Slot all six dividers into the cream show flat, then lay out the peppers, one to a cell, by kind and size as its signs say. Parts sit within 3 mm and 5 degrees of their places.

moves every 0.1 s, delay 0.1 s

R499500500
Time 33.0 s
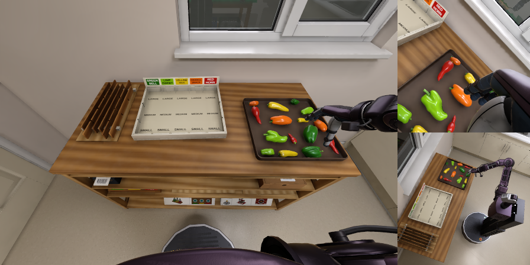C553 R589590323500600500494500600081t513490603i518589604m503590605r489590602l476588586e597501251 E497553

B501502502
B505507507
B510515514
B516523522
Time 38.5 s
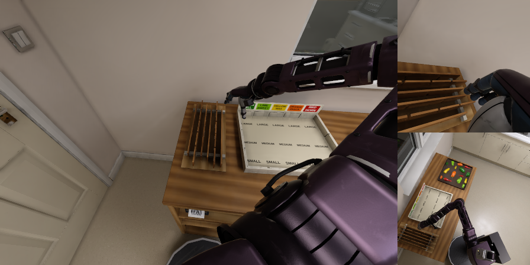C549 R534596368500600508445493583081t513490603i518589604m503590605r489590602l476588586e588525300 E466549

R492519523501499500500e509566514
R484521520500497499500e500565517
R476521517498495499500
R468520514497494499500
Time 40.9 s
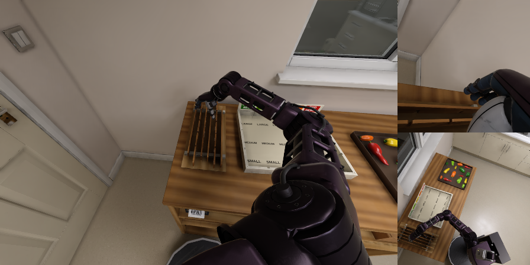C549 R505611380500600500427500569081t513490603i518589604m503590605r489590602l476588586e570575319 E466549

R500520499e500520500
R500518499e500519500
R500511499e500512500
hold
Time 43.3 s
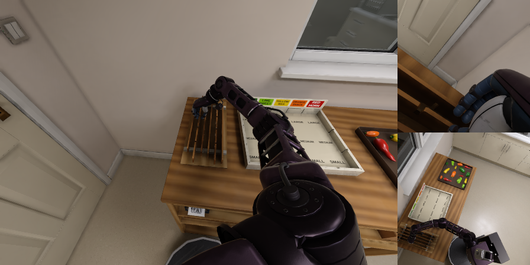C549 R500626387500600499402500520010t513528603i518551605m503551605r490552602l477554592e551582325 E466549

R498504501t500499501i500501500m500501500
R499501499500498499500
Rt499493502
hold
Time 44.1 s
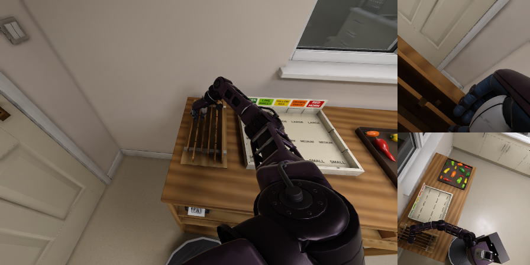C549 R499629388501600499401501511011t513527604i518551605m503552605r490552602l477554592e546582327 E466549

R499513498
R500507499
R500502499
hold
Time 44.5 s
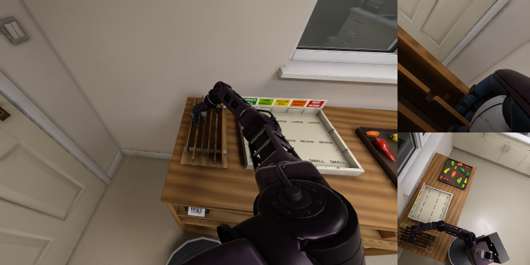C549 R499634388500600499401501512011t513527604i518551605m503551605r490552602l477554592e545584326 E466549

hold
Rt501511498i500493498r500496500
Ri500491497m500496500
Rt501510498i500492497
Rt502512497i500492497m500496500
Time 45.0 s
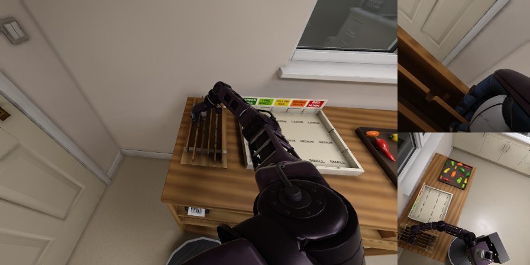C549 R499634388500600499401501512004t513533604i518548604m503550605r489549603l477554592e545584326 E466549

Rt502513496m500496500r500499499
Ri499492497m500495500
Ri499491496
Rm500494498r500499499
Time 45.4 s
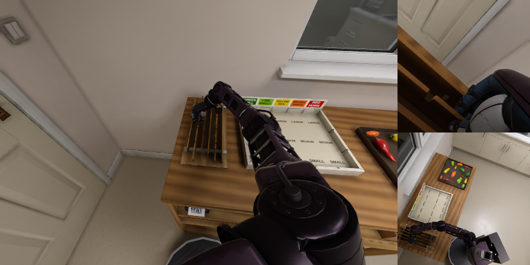C549 R499634388501600500401501512002t513533604i519547604m503548606r489549602l477554592e545583326 E466549

Rm500494497
hold
hold
R500491499501499500500
R500480499
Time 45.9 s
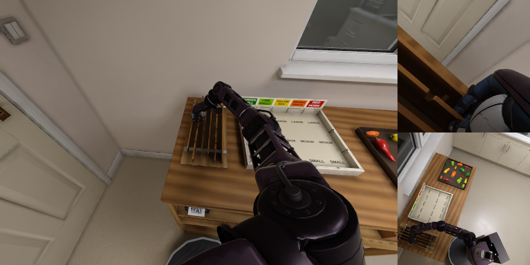C549 R499634388501600500401501511001t514533605i519547604m503547606r489548601l477554592e545584326 E466549

R500466499500498500500e510482505
R501458497500498500500e515474507
R510461492500502501500e528478500
R521472484500507501500
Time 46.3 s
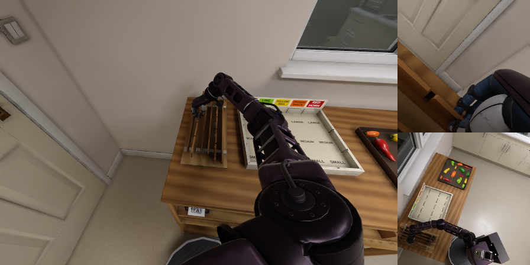C549 R499622388501600500400501509001t514533605i519547604m503547606r489548601l477554592e549577328 E466549

R537484474500515500500
R549492465500521500500
R555497460499524500500
R555498458499525501500
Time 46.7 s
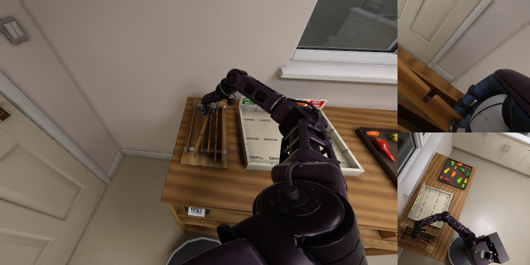C549 R512615379501600501404500527001t514533605i519547604m503547606r489548601l477554592e571571319 E466549

R555498461499526501500
R557499465500526500500e529419462
R562499472500527500500
R564499480500527500500
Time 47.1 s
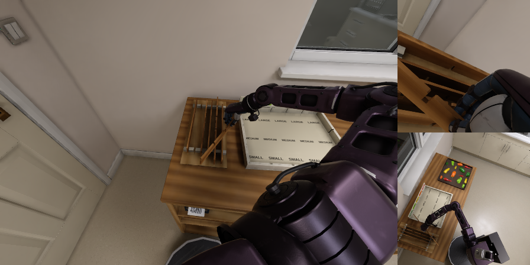C549 R535614363500600500420500560001t514533605i519547604m503547606r489548601l477554592e591542303 E466549

R567499490499528500500
R567499499500527500500
R567499507500526499500
R567500512500526499500
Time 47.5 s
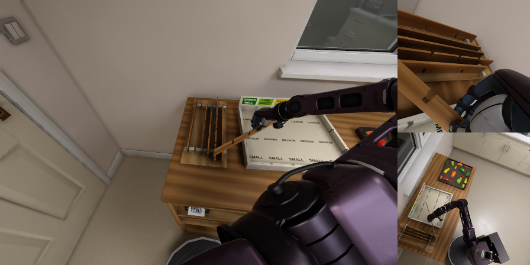C549 R566614358499600500452499588001t514533605i519547604m503547606r489548601l477554592e595527290 E466549

R566500515500525499500
R565501516500525499500
R560503516500523499500
R551507514500520499500
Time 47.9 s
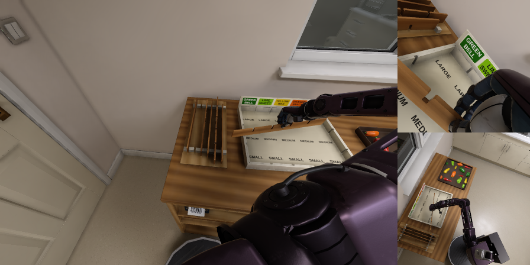C549 R590614363499600500482500598001t514533605i519547604m503547606r489548601l477554592e596530288 E466549

R535511510500514499500
R519512506500508499500
R506508503
R500503501
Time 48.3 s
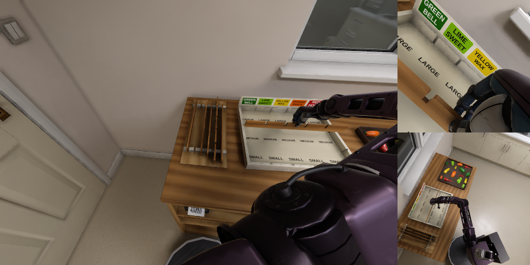C549 R606618367500600500504500600001t514533605i519547604m503547606r489548601l477554592e597535290 E466549

R498500500
hold
hold
R499500507
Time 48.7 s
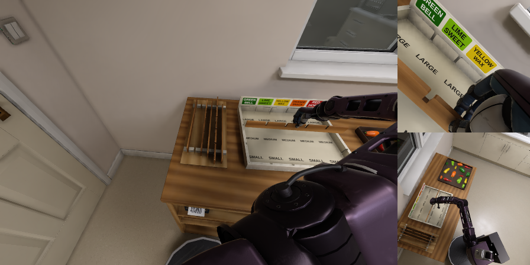C549 R607619368500600500504500600001t514533605i519547604m503547606r489548601l477554592e597536291 E466549

R500501514500499501500
R500502520
R500503522
R500506517501500501500
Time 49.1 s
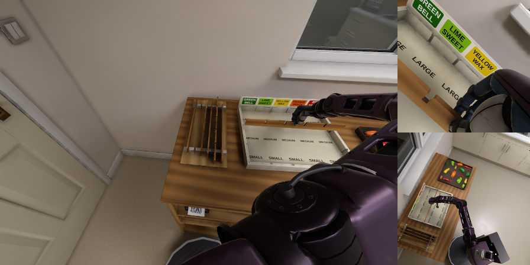C549 R607620373499600500503500600001t514533605i519547604m503547606r489548601l477554592e596541294 E466549

R499507511
R499504505
hold
hold
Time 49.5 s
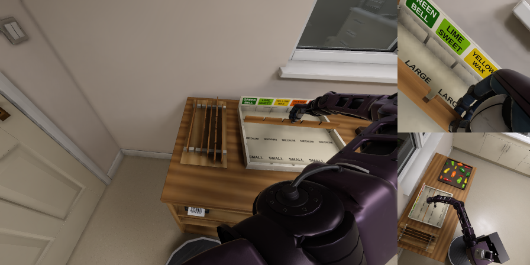C549 R608623378498600501503499600001t514533605i519547604m503547606r489548601l477554592e595546298 E466549

hold
hold
hold
R498499500
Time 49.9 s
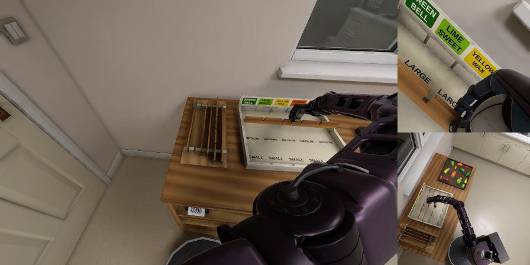C549 R608622378498600501503499600001t514533605i519547604m503547606r489548601l477554592e595547298 E466549

hold
hold
hold
R498499500498499500500
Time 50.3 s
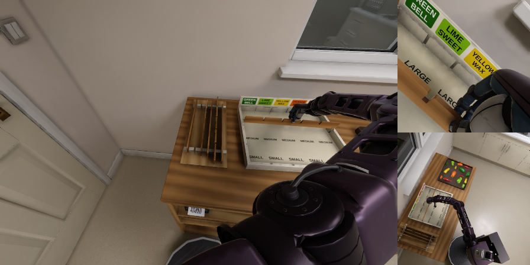C549 R608623378498600501503499600001t514533605i519547604m503547606r489548601l477554592e595547298 E466549

R498499500497499501500
hold
R498499500
hold
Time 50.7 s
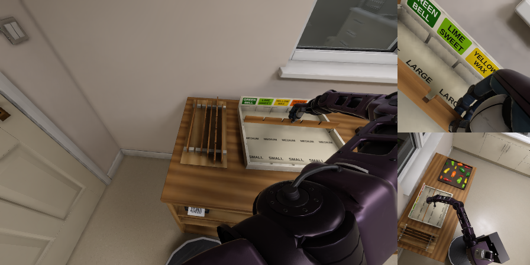C549 R608623378497600498502502600001t514533605i519547604m503547606r489548601l477554592e594547298 E466549

hold
hold
R498500499
R498502499
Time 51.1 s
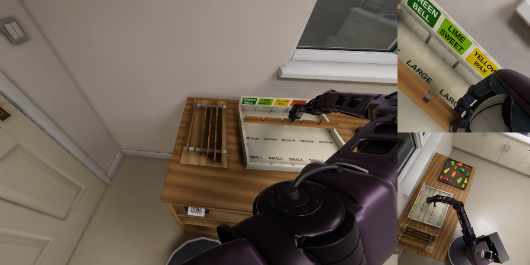C549 R607623378497600498502502600001t514533605i519547604m503547606r489548601l477554592e594547299 E466549

R499504499
R499505500
R500505500
R500505499
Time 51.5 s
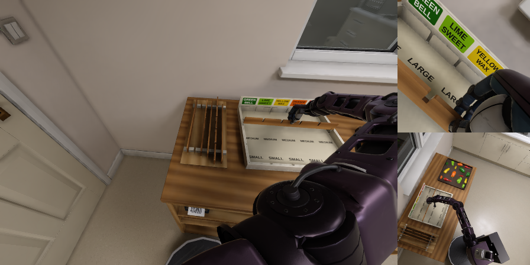C549 R607625378497600498502502600001t514533605i519547604m503547606r489548601l477554592e594548299 E466549

R501504499
R500505499
R499505500
R499505500
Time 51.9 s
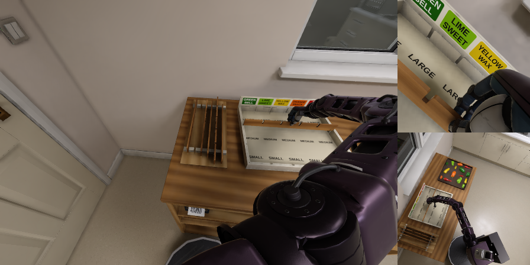C549 R608627378497600498502502600001t514533605i519547604m503547606r489548601l477554592e593550300 E466549

R499505499
R499505499
R499505499500500499500
R498505499
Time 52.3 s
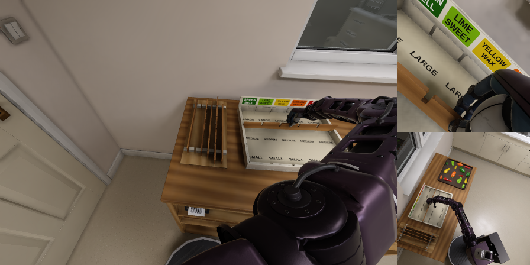C549 R608630378497600498502502600001t514533605i519547604m503547606r489548601l477554592e593551301 E466549

R498505499500500499500
R498505500500500499500
R498505500500500499500
R498505500500500499500
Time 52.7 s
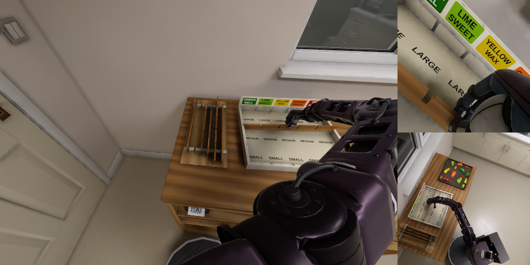C549 R608632378499600498502502600001t514533605i519547604m503546606r489548601l477554592e592552302 E466549

R498504499500500499500
hold
hold
hold
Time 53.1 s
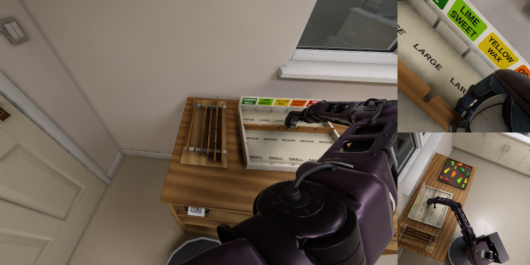C549 R608634378499600498502502600001t514533605i519547604m503547606r489548601l477554592e592553303 E466549

R498500500
hold
Rt500508498i499495498m500500499
Rt500501500i500499500m501500500
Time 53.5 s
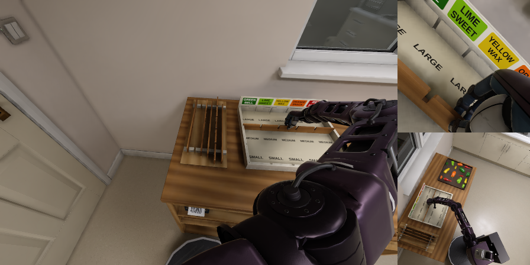C549 R608634378499600498502502600001t514533605i519547604m503547606r489548601l477554592e592553303 E466549

R498496500t500498500i500502500m500502500r500502500l500502500
R498488500t500496500i500504500m500503500r500504500l500504500
R497479499500499500500i500503500m499503500r500502500l500502500
R492472499500497500500l500499500
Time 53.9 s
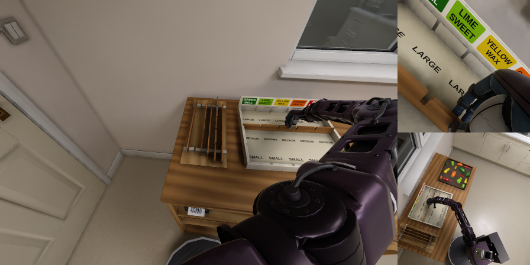C549 R608631378499600498502502600007t514530605i519550604m503549606r489550601l477556592e592552302 E466549

R482472500500492500500t500498500i500499501m500503500l500497500
R465480501501483500500t499499500i499499501m501501500r500501501
R449489503501476500500i499500500m501501499
R439496504500471500500i499501500
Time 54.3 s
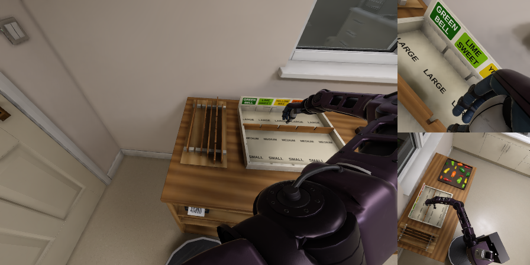C549 R595622379500600499481501598010t513528605i518550605m503552606r489551602l477554592e594547298 E466549

R434498504500469500500
R433499504501469500500
R433499504501468501500
R435500504500468501500m500499500
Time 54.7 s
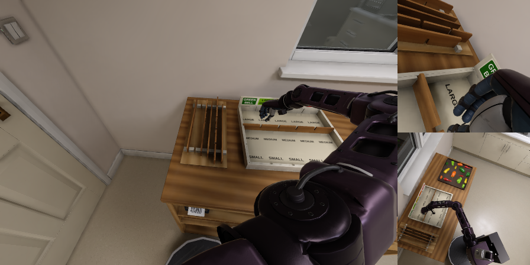C549 R572621381501600500445501584011t513528605i518551605m503552605r489551602l477554592e592549301 E466549

R434499505500468501500
R435500504500469500500
R435500504500469500500
R436500504500469500500
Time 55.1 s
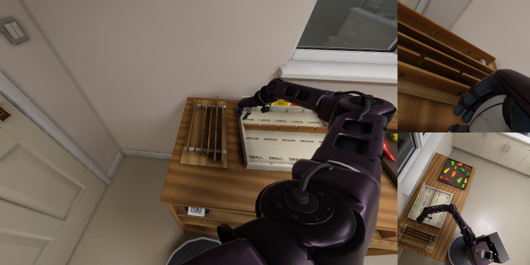C549 R546621383501600500414501551011t513528605i518551605m503551605r489551602l477554592e585557310 E466549

R440502503500471501500
R450506502500476501500
R465511501501483501500
R482514500501492500500
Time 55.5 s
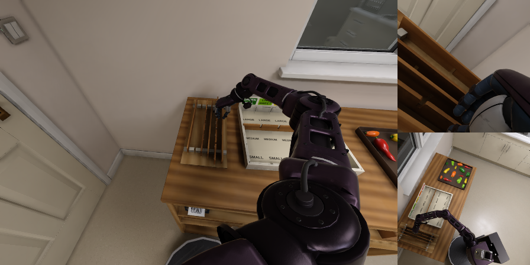C549 R524623384500600500401500515011t513528605i518551605m503551605r489551602l477554592e570564321 E466549

R494514499
R499508499500500500500
hold
hold
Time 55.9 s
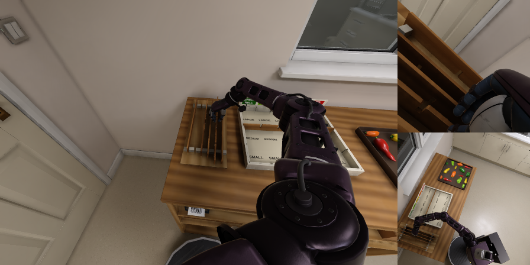C549 R521628384500600500401500511011t513528605i518551605m503551605r489551602l477554592e565568324 E466549

hold
hold
hold
R501499498
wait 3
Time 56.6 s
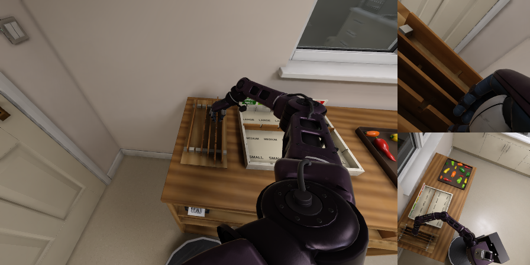C549 R521628384500600500401500511011t513528605i518551605m503551605r489551602l477554592e566568324 E466549

R499505499
R500510499
R500513500
R500512500
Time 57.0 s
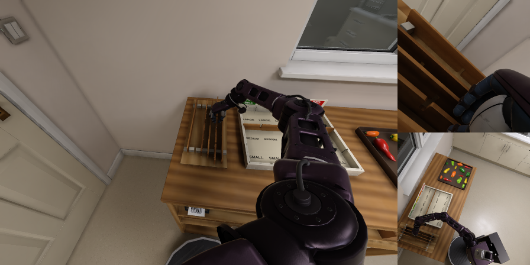C549 R521630384500600500401500511011t513528605i518551605m503551605r489551602l477554592e565569324 E466549

hold
R499502499
hold
hold
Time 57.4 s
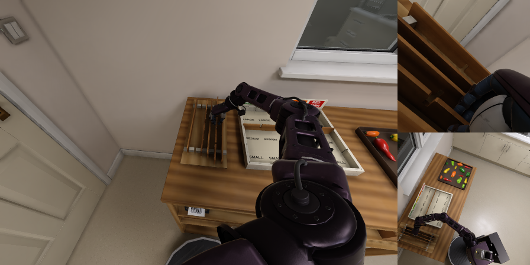C549 R521633384500600500401500511011t513528605i518551605m503551605r489551602l477554592e564570324 E466549

hold
Rt501512497i500493498m500496500r500497500
Ri500492497
Ri499492497
Rt501512496i499492497m500497500
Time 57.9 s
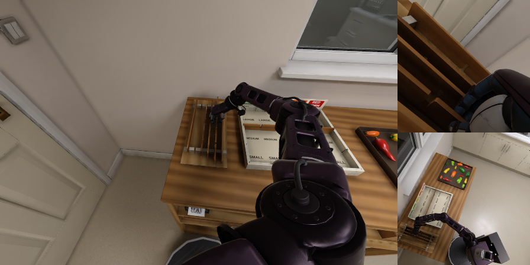C549 R521633385500600500401500511003t514533604i518548604m503549605r489549602l477554592e563571324 E466549

Rt502515495i499492497m500496500
Rm500494499
Rm501493498r500499500
Rm501493496r500498499
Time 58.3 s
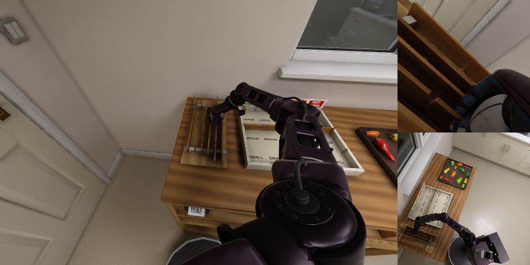C549 R521633385500600500401500511001t514534604i518548604m503548607r489549602l477554592e563570324 E466549

R500500499m501494497r501497499
hold
hold
R500492499
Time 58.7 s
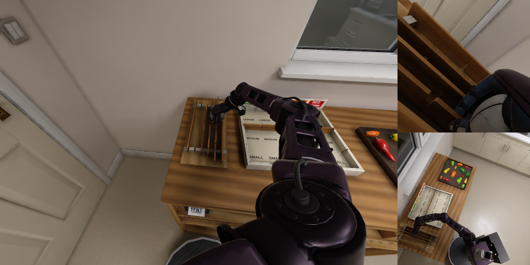C549 R521633385500600500401500511001t514534604i518547604m504548606r490548602l477554592e563571324 E466549

R500481499500499500500
R499463499500498500500e508483499
R499449498500498500500e510476500
R502441497
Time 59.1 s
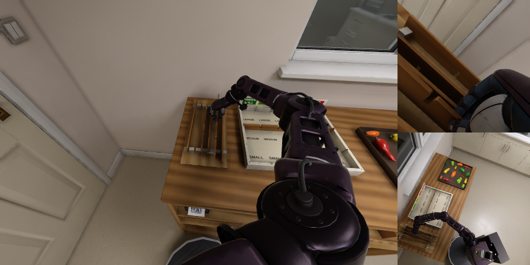C549 R521623385500600500400500509001t514534604i518548604m504547606r490547602l477554592e565567324 E466549

R507443495500502500500
R520454490500509500500
R534468484500517500500
R548482479500524500500
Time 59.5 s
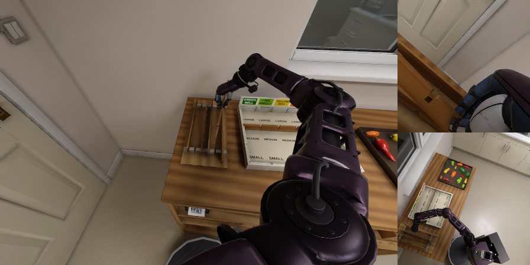C549 R527603382500600501401500517001t515534604i518548604m504547606r490547602l477554592e573558321 E466549

R555492475500528500500
R557498474499530500500
R558500474499531500500
R558500474499531500500e528478451
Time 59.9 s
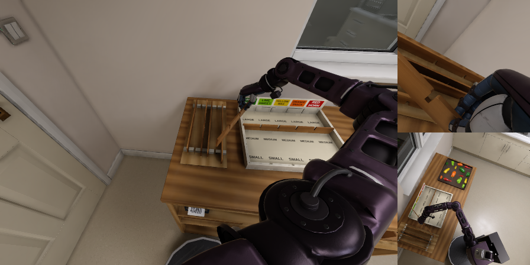C549 R552600372500600500419500558001t515534604i518548604m504547606r490546602l477554592e594547298 E466549

R558500474500531500500e523480450
R558499474500531500500e517481454
R557499475500530500500e511478459
R556499475499530499500e506477464
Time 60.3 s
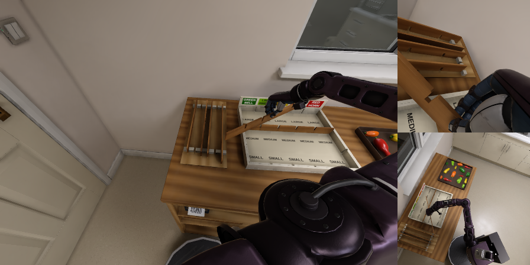C549 R573600362500600500447500585001t515534604i518548604m504547606r490546602l477554592e601541283 E466549

R557500475499531499500
R555502476500530499500
R550505479500527500500
R537511484500520500500
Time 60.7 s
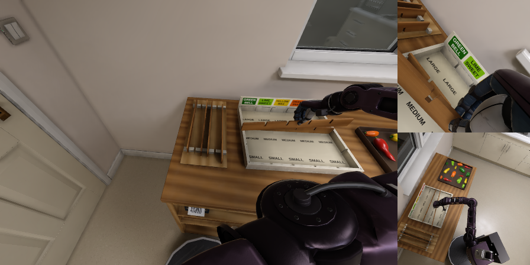C549 R596601352500600500487500599001t515534604i518548604m504547606r490546602l477554592e602531270 E466549

R523518490500513499500
R511530495499507499500
R502537498
R498534500
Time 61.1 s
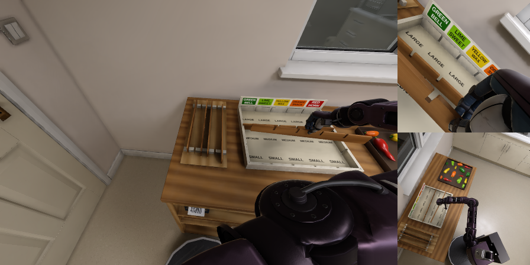C549 R606610349500600499504501600001t515534604i518548604m504547606r490546602l477554592e602529269 E466549

R498524500
R498513500
hold
hold
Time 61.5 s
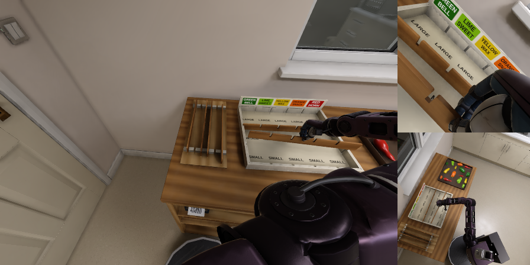C549 R606619349500600499504501600001t515534604i518548604m504547606r490546602l477554592e602532274 E466549

hold
hold
R498499500501500500500
R497499501
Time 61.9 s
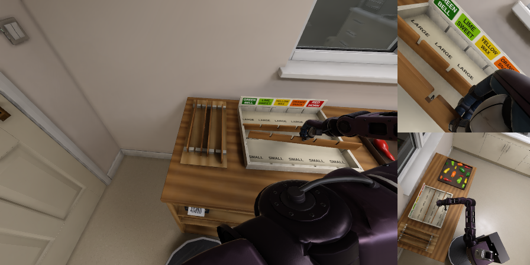C549 R606619349500600499504501600001t515534604i518548604m504547606r490546602l477554592e602532274 E466549

R496500501
hold
hold
hold
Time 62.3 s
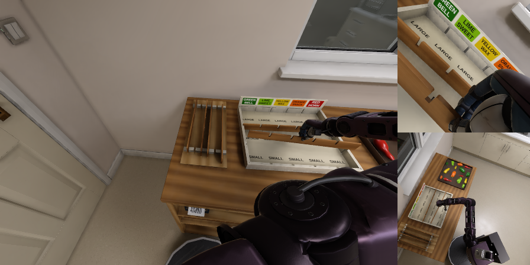C549 R605619349500600500504500600001t515534604i518548604m504547606r490546602l477554592e601532275 E466549

R499501499500497500500
R497503499500493502500e506518491
R497506500500493502500
R497508500500495502500
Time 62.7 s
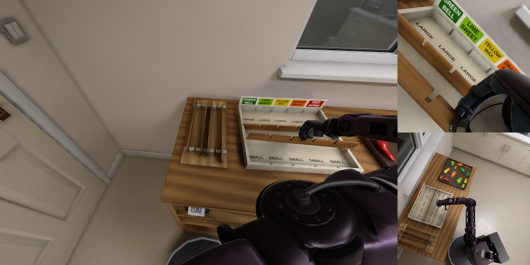C549 R605620349498600500498500600001t515534604i518548604m504547606r490546602l477554592e603535273 E466549

R497506500
R497502500500499500500
hold
hold
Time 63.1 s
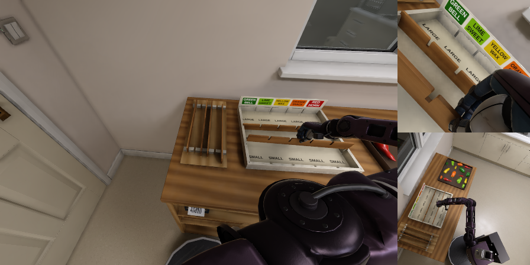C549 R604622349497600500495500600001t515534604i518548604m504547606r490546602l477554592e604539272 E466549

hold
R499501500
R499504500
R499505500
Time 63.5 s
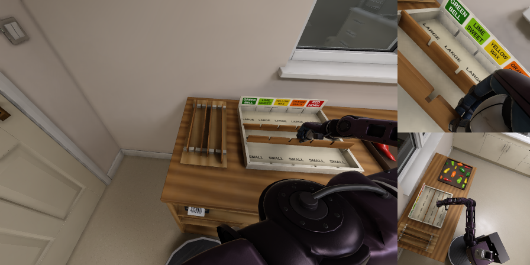C549 R605622349497600500495500600001t515534604i518548604m504547606r490546602l477554592e604539272 E466549

R499505500
R500505501
R500505500
R500505500
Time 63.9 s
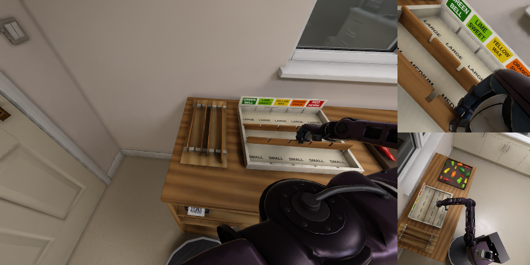C549 R605625349498600500495500600001t515534604i518548604m504547606r490546602l477554592e604541273 E466549

R499505500
R499505500
R499505500
R498505500
